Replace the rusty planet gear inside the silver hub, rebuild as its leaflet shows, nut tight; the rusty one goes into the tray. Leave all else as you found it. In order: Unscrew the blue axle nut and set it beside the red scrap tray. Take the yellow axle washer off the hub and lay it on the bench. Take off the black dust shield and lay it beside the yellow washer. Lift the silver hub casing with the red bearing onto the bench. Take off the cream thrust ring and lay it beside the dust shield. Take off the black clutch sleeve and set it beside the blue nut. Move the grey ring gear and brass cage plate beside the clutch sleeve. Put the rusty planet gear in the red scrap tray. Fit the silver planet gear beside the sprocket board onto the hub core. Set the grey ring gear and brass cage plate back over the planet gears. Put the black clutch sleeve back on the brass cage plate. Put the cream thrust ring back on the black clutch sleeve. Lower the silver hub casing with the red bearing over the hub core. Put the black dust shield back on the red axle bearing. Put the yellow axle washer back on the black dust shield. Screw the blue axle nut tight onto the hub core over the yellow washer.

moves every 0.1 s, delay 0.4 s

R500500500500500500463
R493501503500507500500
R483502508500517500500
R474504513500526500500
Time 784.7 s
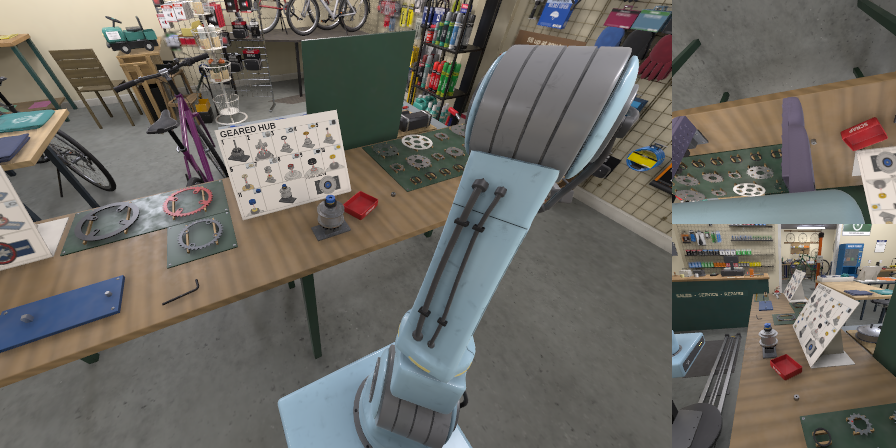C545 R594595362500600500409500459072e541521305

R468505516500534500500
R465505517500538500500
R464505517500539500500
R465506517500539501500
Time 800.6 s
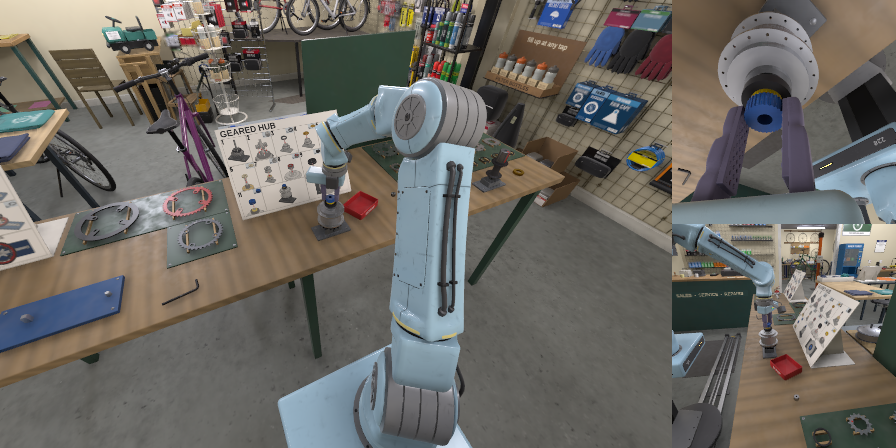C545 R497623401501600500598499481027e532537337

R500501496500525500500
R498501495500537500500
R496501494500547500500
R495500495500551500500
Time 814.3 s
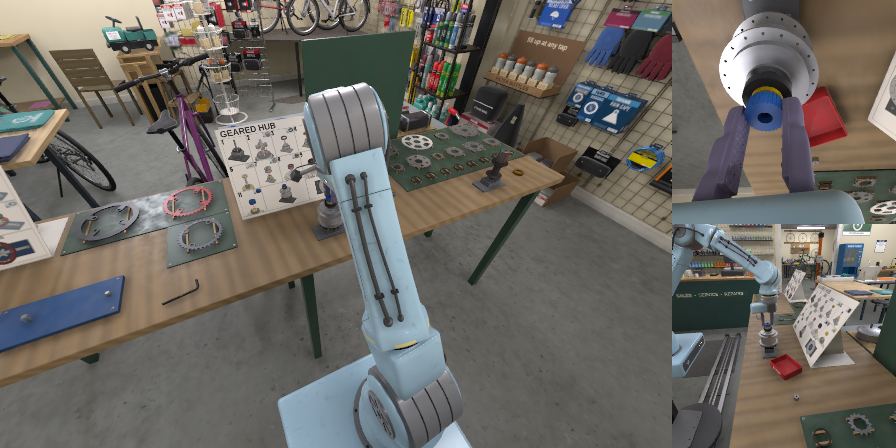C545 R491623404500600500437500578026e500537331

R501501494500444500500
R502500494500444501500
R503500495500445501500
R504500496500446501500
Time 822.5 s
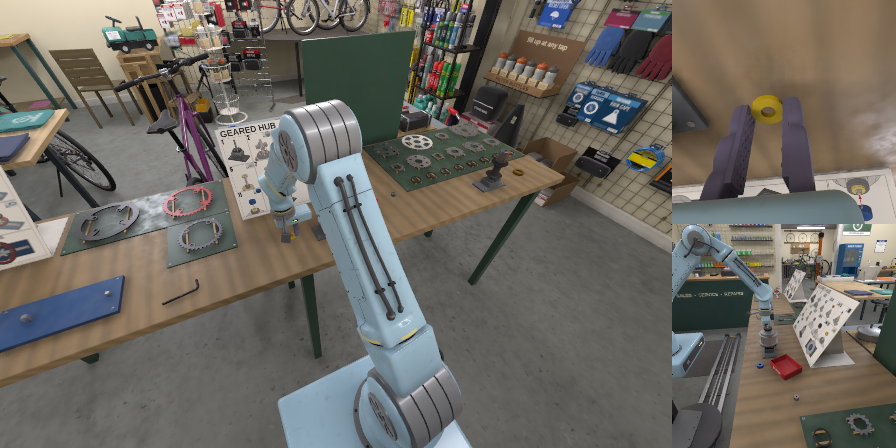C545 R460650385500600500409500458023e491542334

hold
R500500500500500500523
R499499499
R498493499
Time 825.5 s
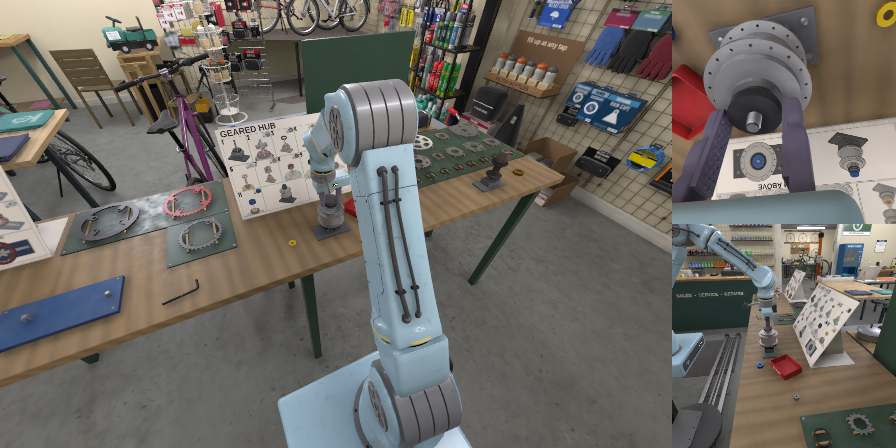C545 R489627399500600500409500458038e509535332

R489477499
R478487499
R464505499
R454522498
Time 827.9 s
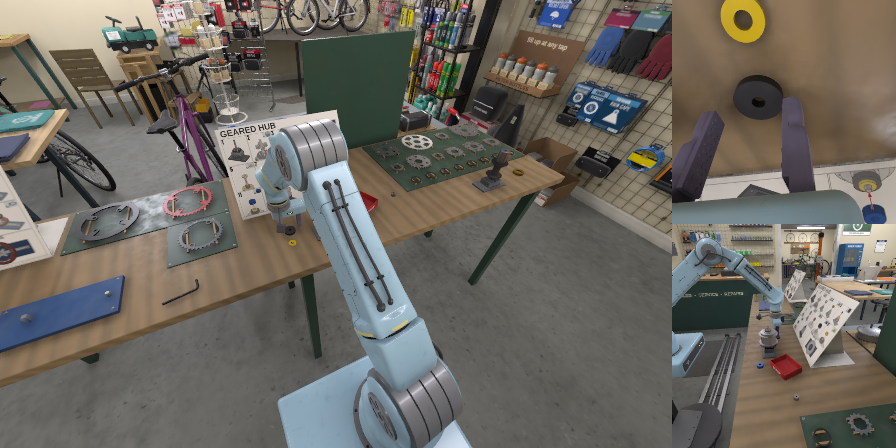C545 R455648397500600500409500458048e488550340

R543460502
R548470502
R548481502
R539498502
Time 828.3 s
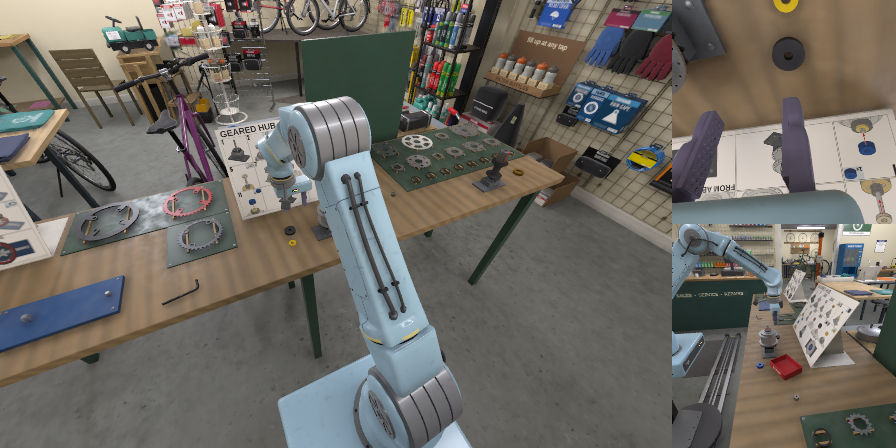C545 R462628398500600500409500458048e494542334

R527514502
R514526501
R505530500
R501524500
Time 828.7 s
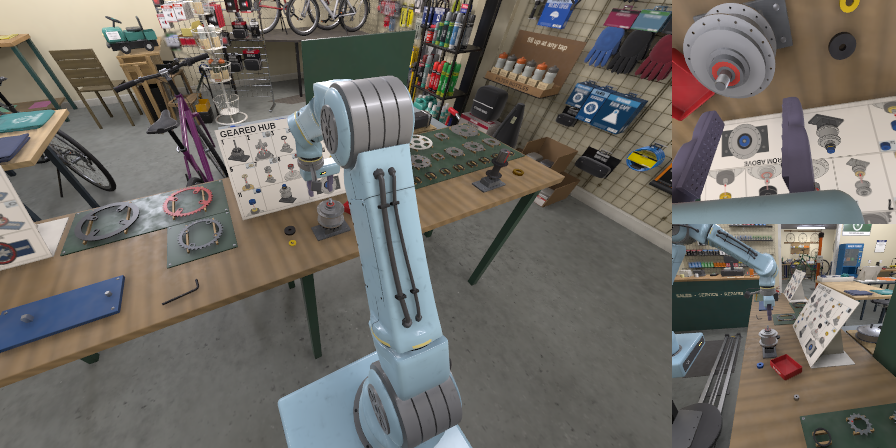C545 R483617399500600500409500459048e506533329

R500515500
R500507500
hold
hold
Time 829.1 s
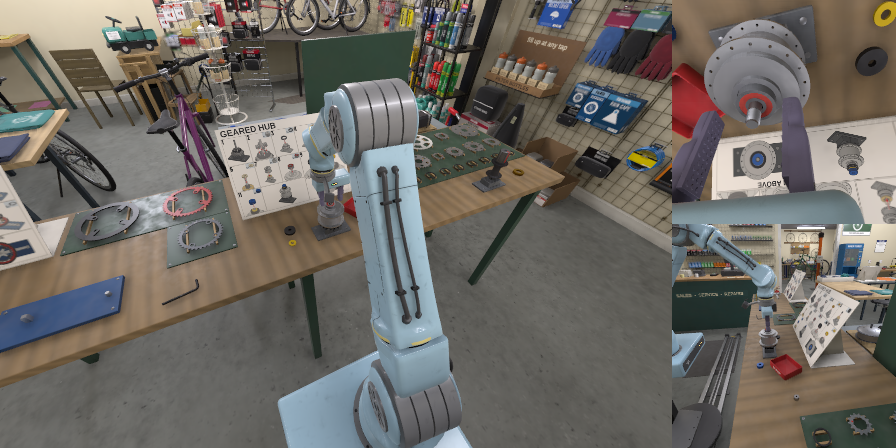C545 R488628399500600500409500458048e509535332

hold
R501500501500500500460
R502500501500500500460
R502500501500500500460
R501498500500500500461
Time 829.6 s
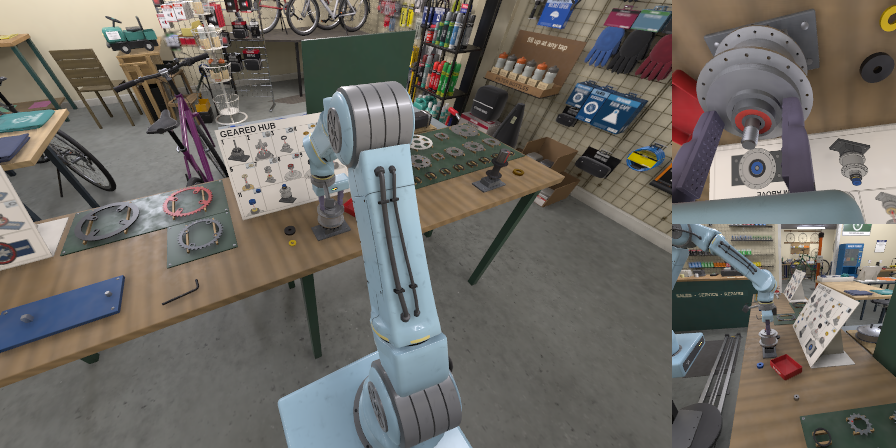C545 R488630399500600500409500458048e508536333

R500486500
R500472500
R500462500
R499457500
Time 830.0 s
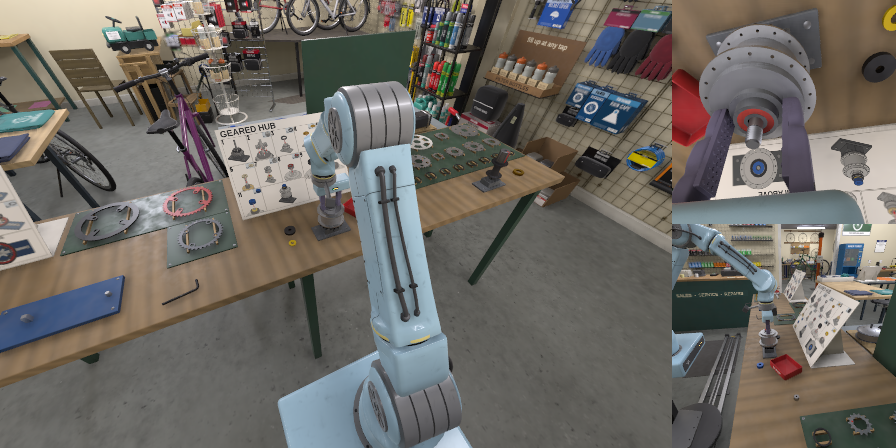C545 R489630399500600500409500458039e508536333

R498456499
R495460497
R486475490
R475492482
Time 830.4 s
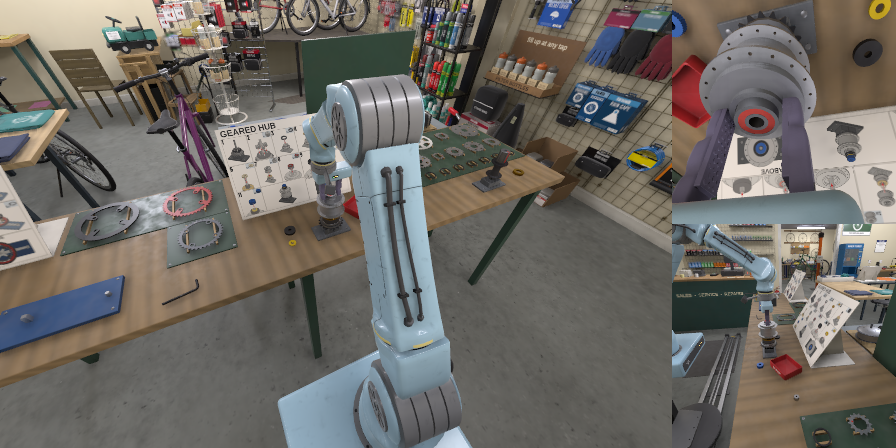C545 R489618399500600500409500459038e510533329

R463507474
R455516469
R452521466
R453521467
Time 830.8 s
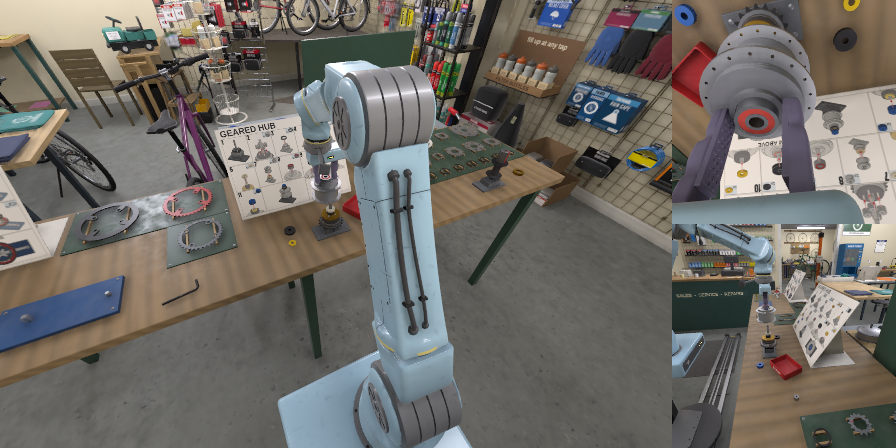C545 R485604396500600500409500459038e510529323

R454525468
R457531470
R466541476
R475548481
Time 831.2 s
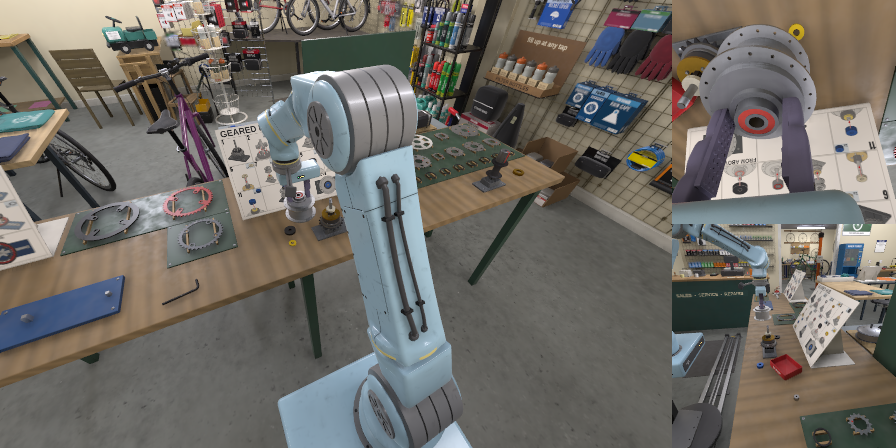C545 R465611382500600500409500458038e503528318

R486544490
R495536496
R499525499
R500515499
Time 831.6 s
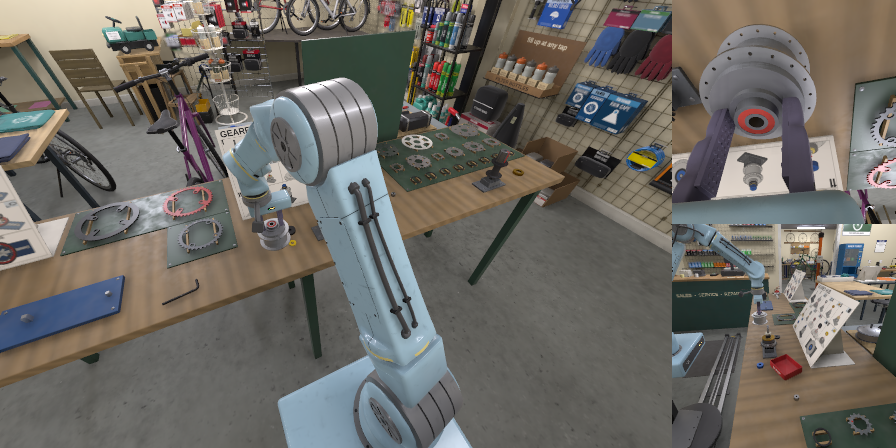C545 R448627371500600500409500458038e493531318

R501506499
R501501500
hold
hold
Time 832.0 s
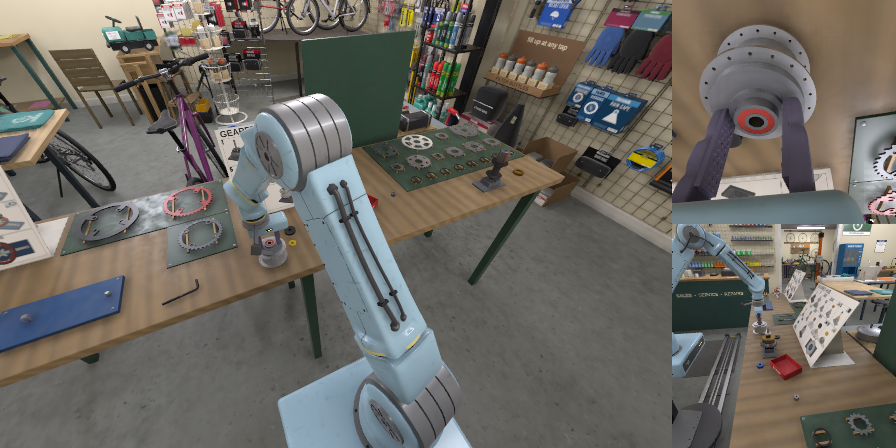C545 R445642369500600500409500458038e487537323

R499500500500500500510
R499498500500500500508
R498492499
R500483500
R505470504
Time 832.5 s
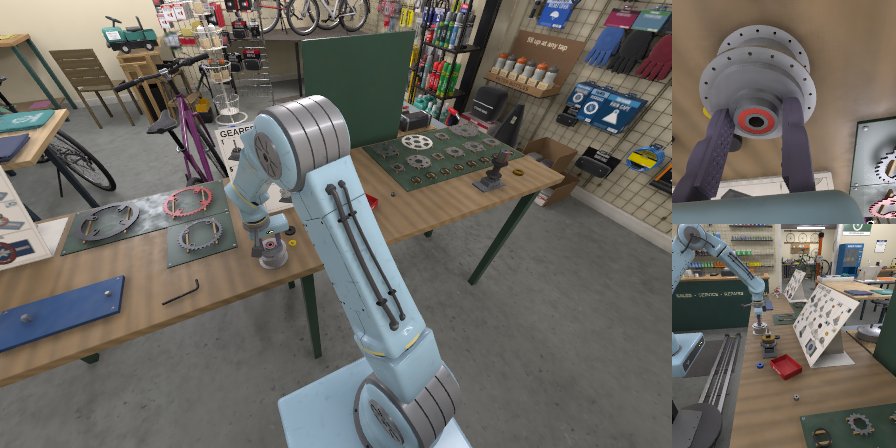C545 R446643369500600500409500458038e486538324

R513459510
R526461518
R537469526
R544476532
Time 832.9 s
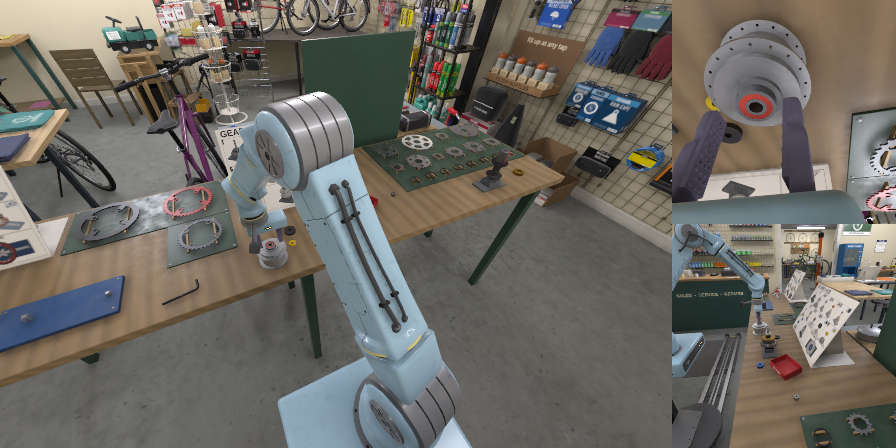C545 R446637369500600500409500458047e487536322

R546480532
R547482533
R547484533
R544490531
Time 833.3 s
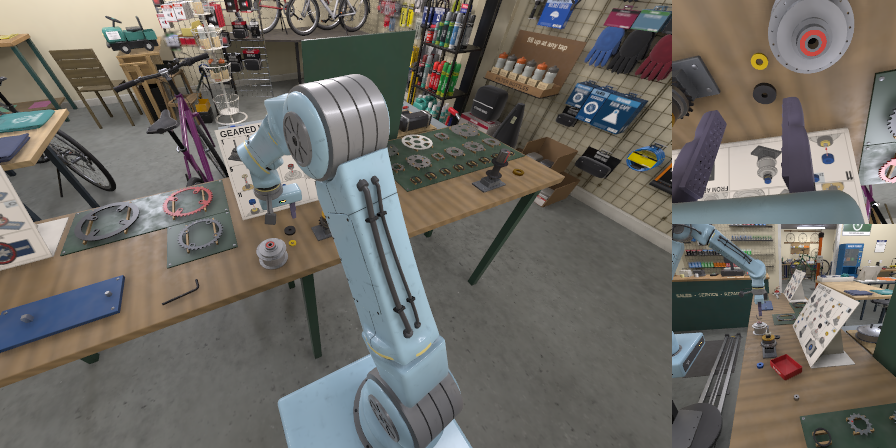C545 R458621378500600500409500458047e497531319

R538500526
R527519519
R516535511
R506539505
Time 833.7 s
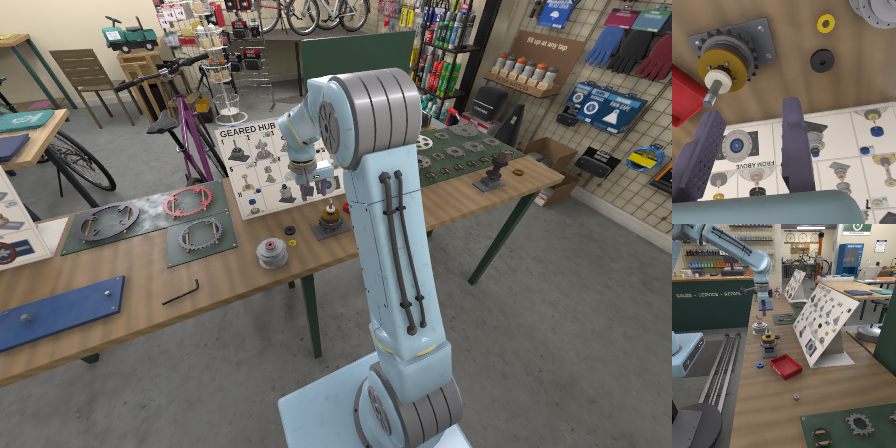C545 R479614392500600500409500458047e506530323

R502534501
R500524499
R499515499
R499507500
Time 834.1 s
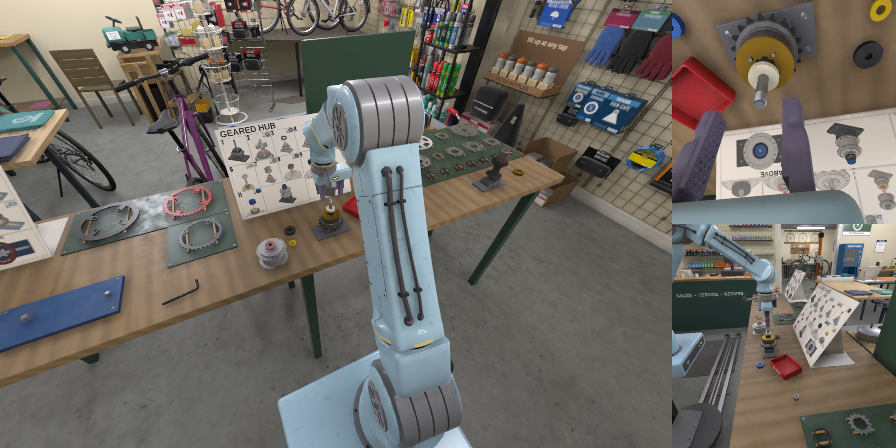C545 R489626399500600499409500458047e509535332

hold
hold
hold
R502500501500500500460
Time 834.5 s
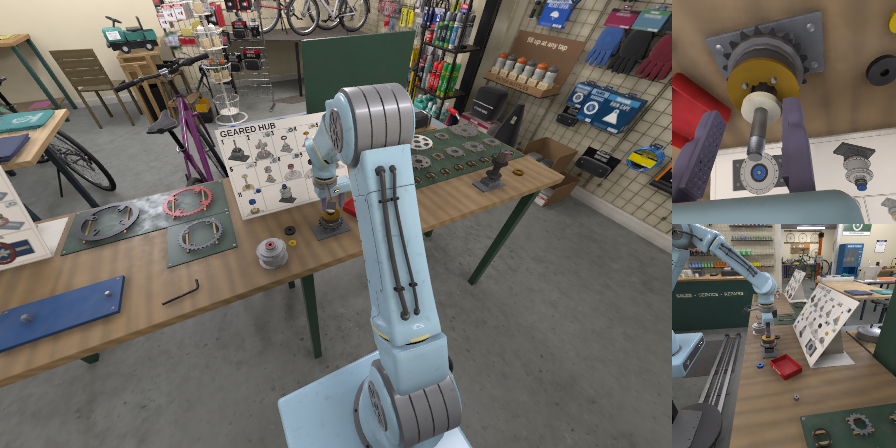C545 R489633399500600500409500458047e509537335

R503500501500500500460
R503500501500500500460
R501498501
R500487500
R500475500500500500460
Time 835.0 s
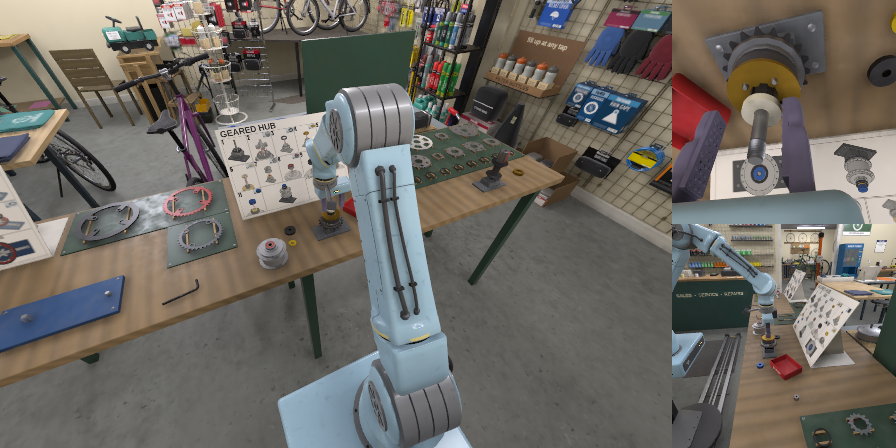C545 R490633400500600500409500458047e509537335

R499467500501500500470
R497466502
R484473504
R472486508
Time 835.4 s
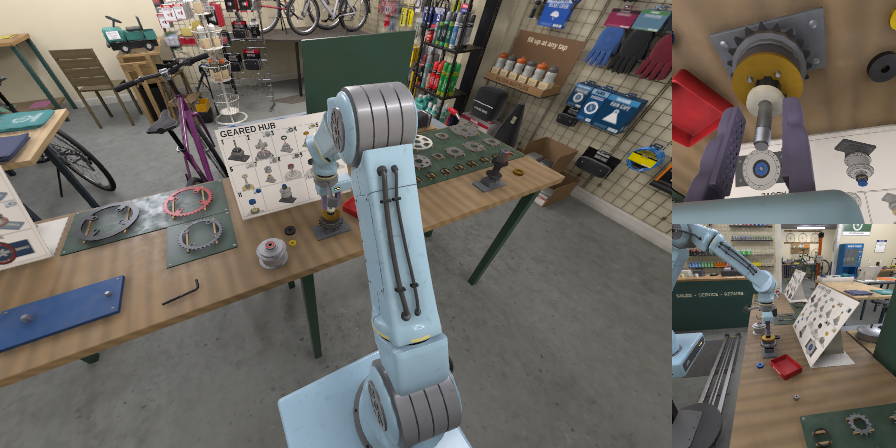C545 R490629400500600500409500458024e509537334

R467511517499500500500
R461524521
R461536519
R468545516
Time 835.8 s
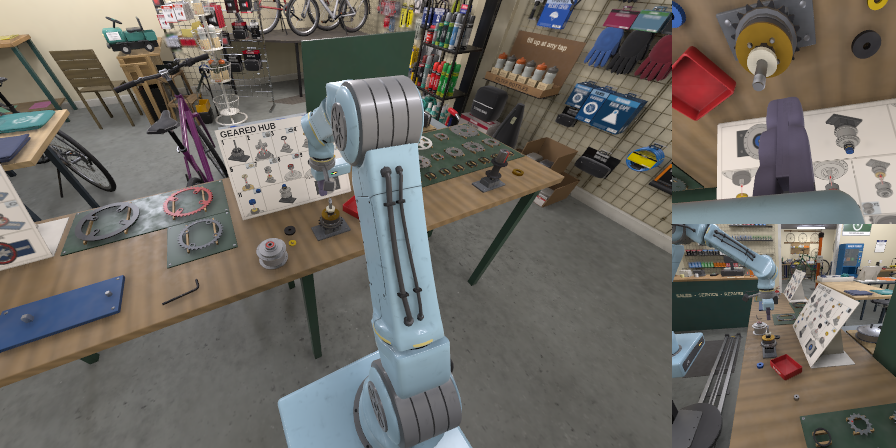C545 R487618402500600501409500458000e510534331

R479552511
R487553506
R494545503
R498535501
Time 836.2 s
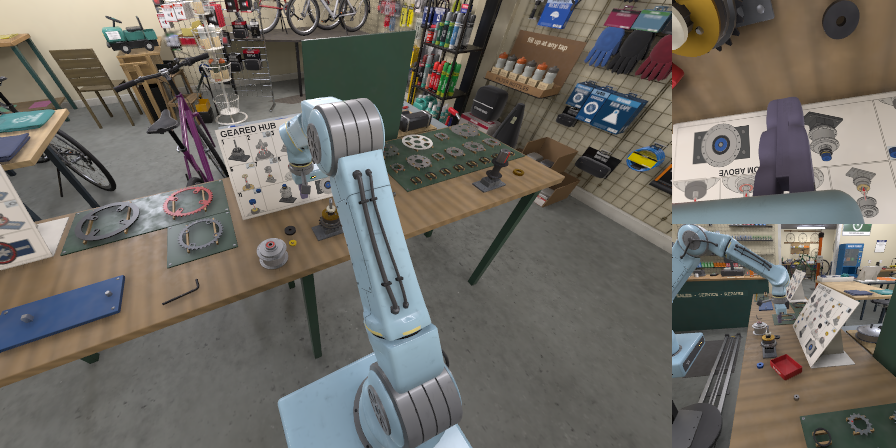C545 R471630410500600500409500458000e500544340

R499523500
R500514500
R500507500
hold
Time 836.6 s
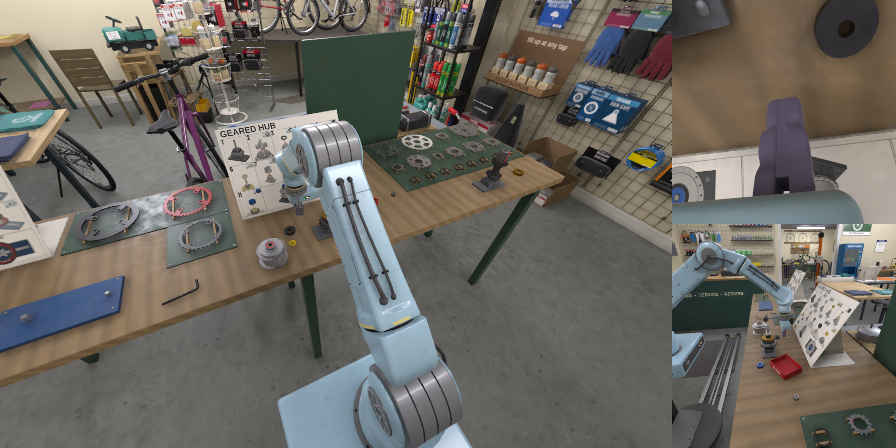C545 R466651412500600500409500458000e494556349

hold
R501488500500500500536
R501475499
R504461498
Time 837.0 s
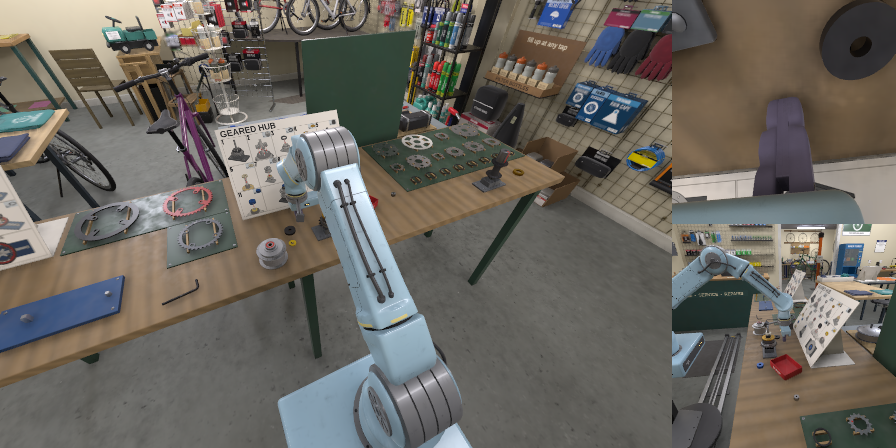C545 R466656412500600500409500458000e493560351

R507453496
R514450492
R521452489
R529458485
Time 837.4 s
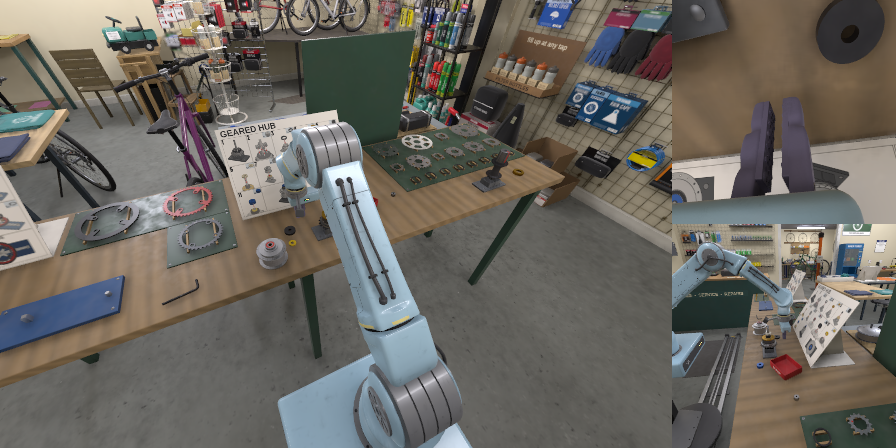C545 R466649412500600500409500458014e494557349

R534465482
R535475481
R531486484
R521499489
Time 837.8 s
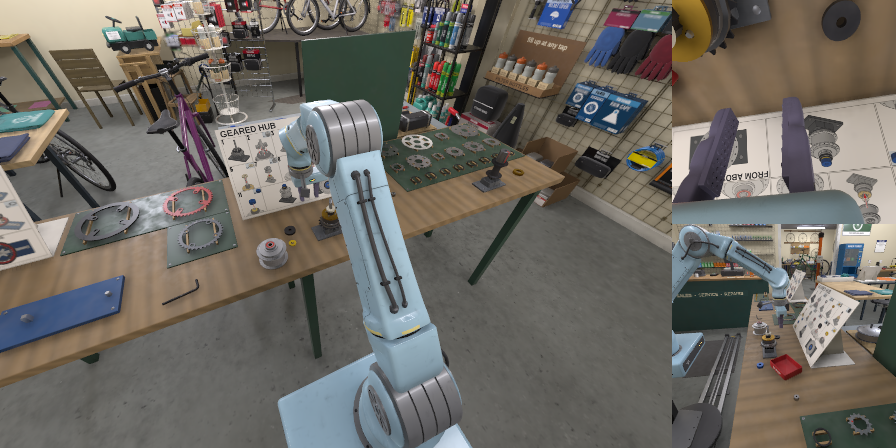C545 R473627408500600501409500459036e500545340

R511508494
R504508498
R501503500
hold
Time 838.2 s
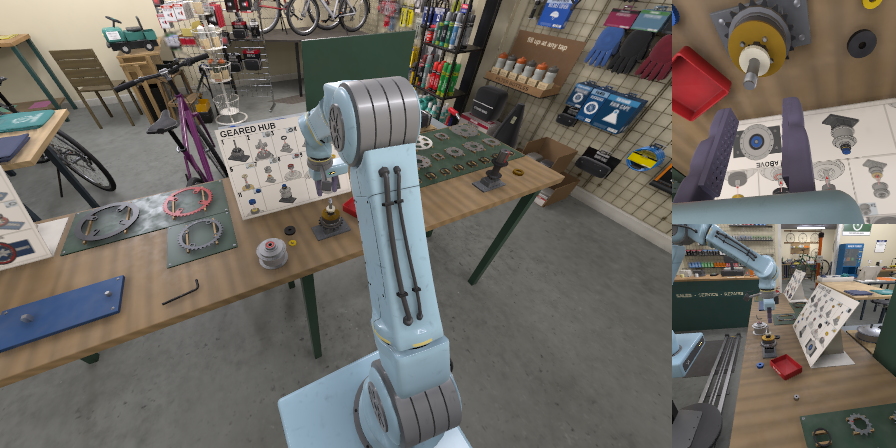C545 R488618400500600500409500458036e509534330

hold
R500510500
R500520500
R500524500
R500522500
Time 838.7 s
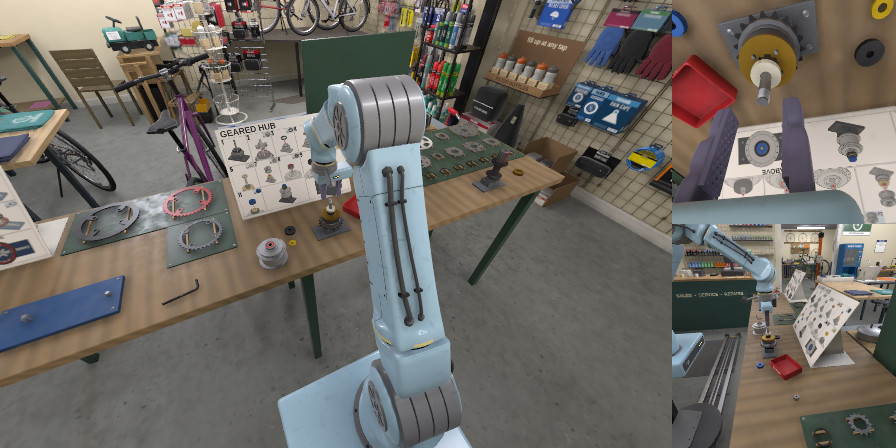C545 R490621399500600500409500458036e510533330

R500517500
R500512500
R500506499
hold
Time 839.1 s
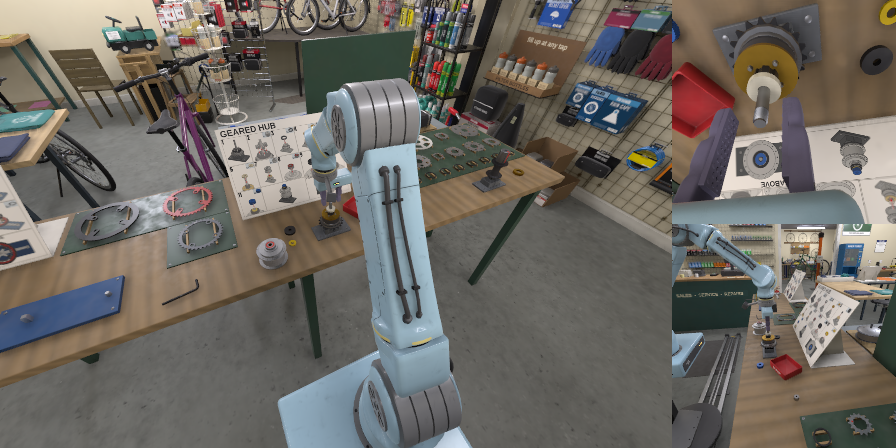C545 R490629399500600500409500458036e509536333

hold
hold
R502500501500500500464
R503500501
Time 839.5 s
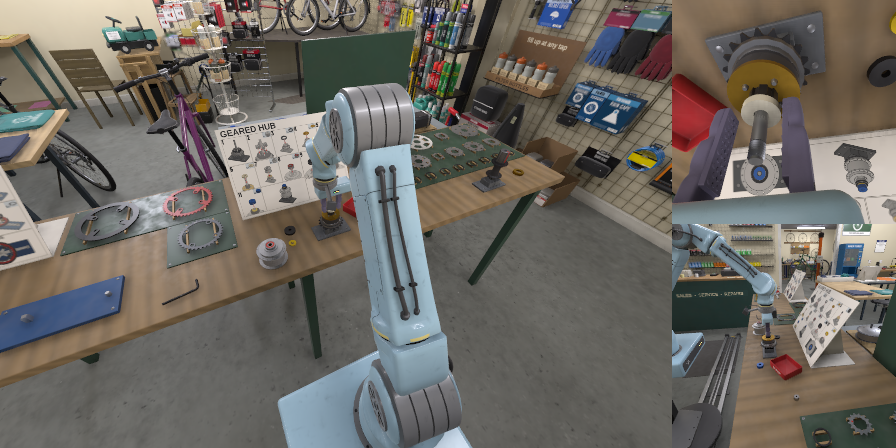C545 R490633399500600500409500458036e509537335

R502500501
hold
hold
hold
R500487500
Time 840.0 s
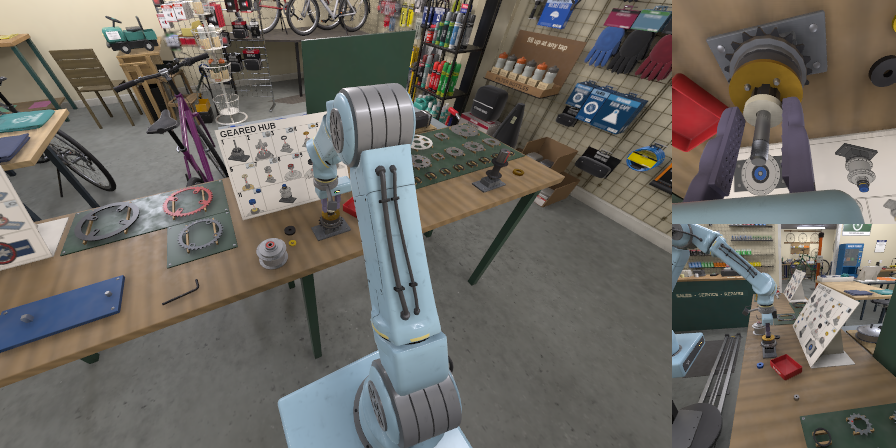C545 R490633400500600500409500458028e509537335

R500474500
R500466500
R497466502
R488478506
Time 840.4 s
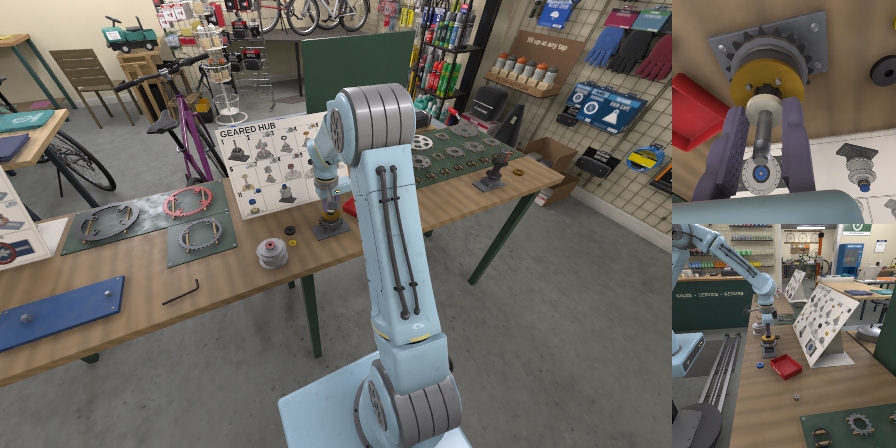C545 R490633400500600500409500458027e509536334

R478494511
R467511517
R461523520
R462536519
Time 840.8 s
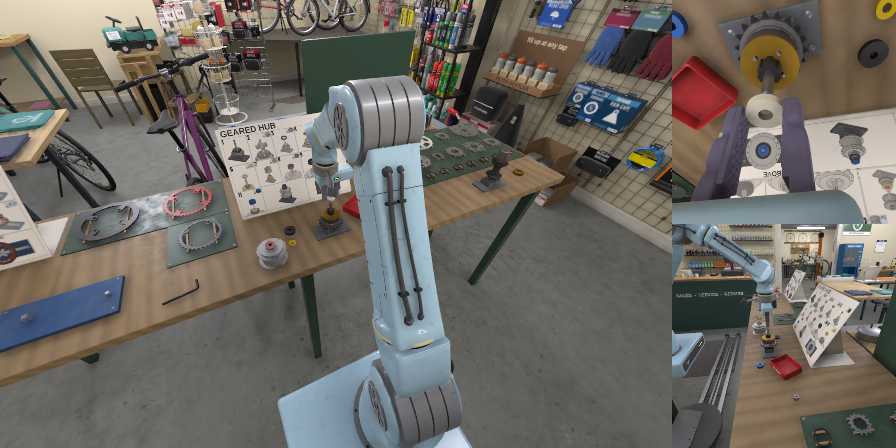C545 R490620400500600500409500459027e510533330

R469545516
R479551511
R487553506
R494545503
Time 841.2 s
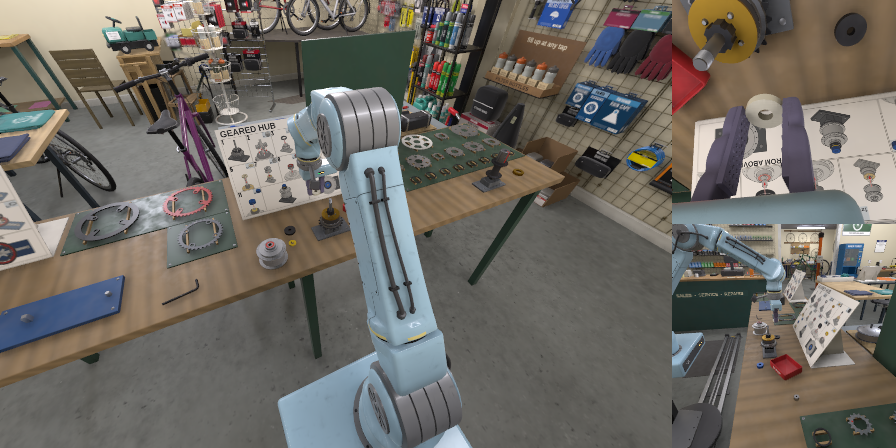C545 R477623407500600500409500458027e503540337

R498535501
R500523500
R500514499
R500507499
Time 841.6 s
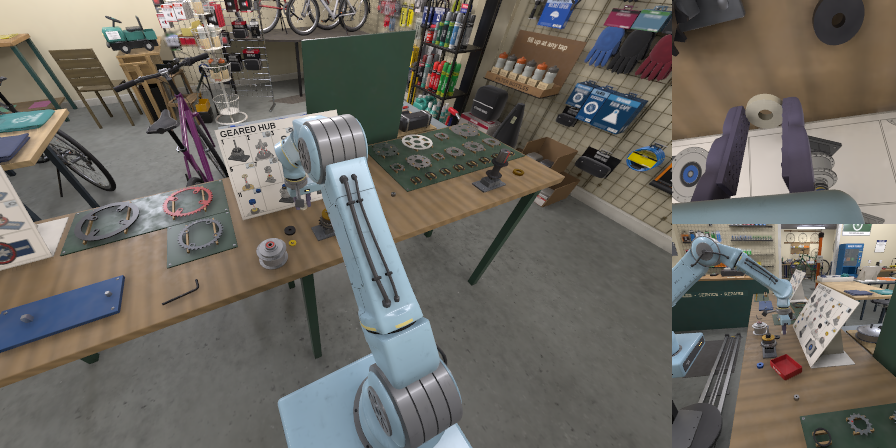C545 R467644412500600500409500458027e495554347

R500502500
hold
hold
R500500500500500500510
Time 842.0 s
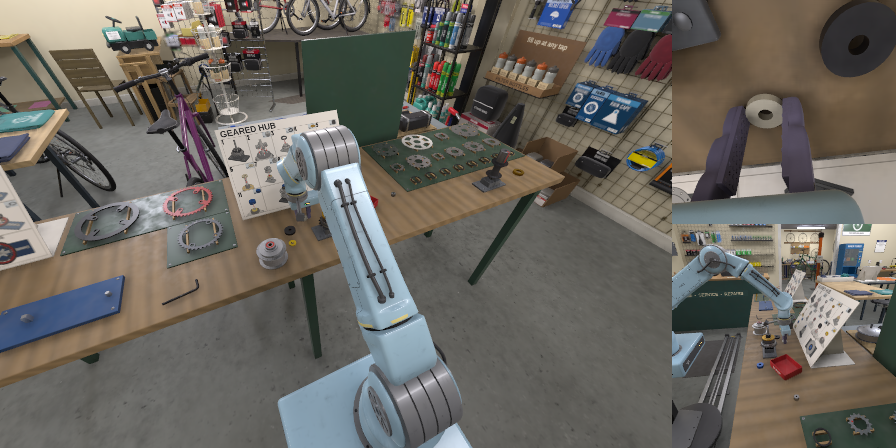C545 R466656412500600500409500458027e493559351

R499498499500500500508
R498490499
R499480499
R503464498
R508451496
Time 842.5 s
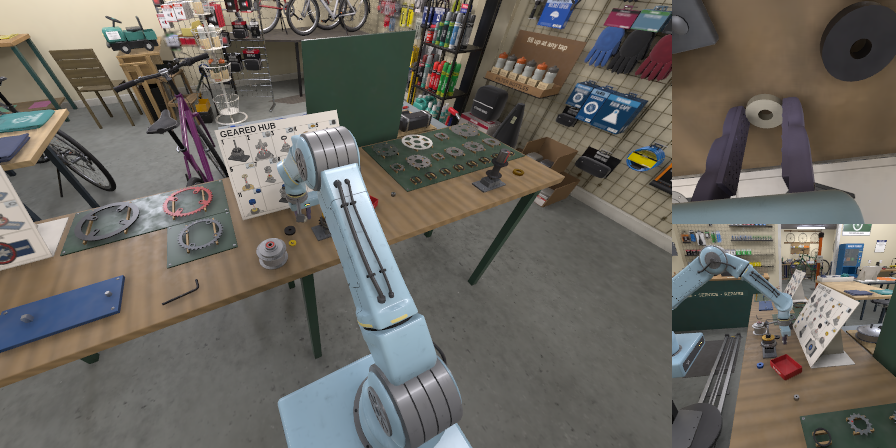C545 R466656412500600500409500458027e493559351

R517446492
R526448488
R535453484
R539460481
